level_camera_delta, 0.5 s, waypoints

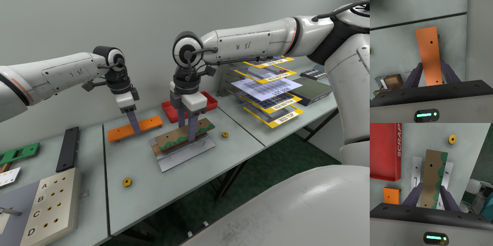R 5 328 303, 0 100 0, 49 0 -87, 59. L -208 367 369, 0 100 0, -46 0 89, 59. Base. Camera 403, 0 69 72, 100 0 0

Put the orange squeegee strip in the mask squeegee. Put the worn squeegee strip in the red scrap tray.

R554495579500501500494 L524451461500500500494
